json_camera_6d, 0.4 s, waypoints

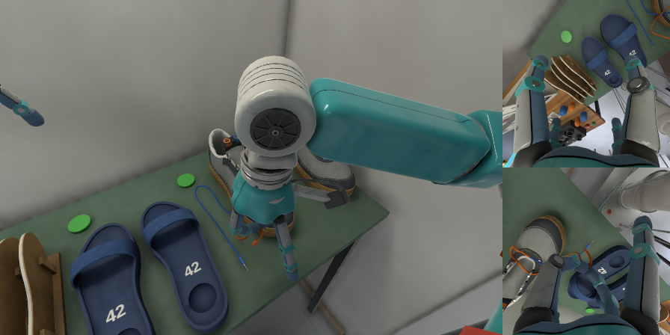R 14 92 372, -3 69 73, -87 35 -36, 0, tips 0 -5 113, 84 0 118, 0 7 113, -79 0 120. L -309 -27 243, 0 71 70, 81 -41 42, 126, tips 0 73 123, 73 0 123, 0 -73 123, -73 0 123. Base. Head -36 44. Camera 463, 0 -71 -70
{"right": {"position": [0.014, 0.092, 0.372], "rotation": [0.500, 0.639, -0.584, -0.865, 0.345, -0.363], "gripper": 0.000, "thumb": [0.000, -0.005, 0.113], "index": [0.084, 0.000, 0.118], "middle": [0.000, 0.007, 0.113], "ring": [-0.079, 0.000, 0.120]}, "left": {"position": [-0.309, -0.027, 0.243], "rotation": [-0.588, -0.565, 0.578, 0.809, -0.412, 0.420], "gripper": 0.126, "thumb": [0.000, 0.073, 0.123], "index": [0.073, 0.000, 0.123], "middle": [0.000, -0.073, 0.123], "ring": [-0.073, 0.000, 0.123]}, "base": [0.000, 0.000, 0.000], "head": [-0.629, 0.775]}

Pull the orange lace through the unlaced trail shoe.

{"right": {"position": [0.022, 0.134, 0.395], "rotation": [0.569, 0.576, -0.587, -0.822, 0.394, -0.410], "gripper": 0.000, "thumb": [0.000, 0.001, 0.108], "index": [0.084, 0.000, 0.118], "middle": [0.000, -0.002, 0.107], "ring": [-0.079, 0.000, 0.120]}, "left": {"position": [-0.309, -0.027, 0.243], "rotation": [-0.588, -0.566, 0.578, 0.809, -0.412, 0.420], "gripper": 0.126, "thumb": [0.000, 0.073, 0.123], "index": [0.073, 0.000, 0.123], "middle": [0.000, -0.073, 0.123], "ring": [-0.073, 0.000, 0.123]}, "base": [0.000, 0.000, 0.000], "head": [-0.628, 0.776]}
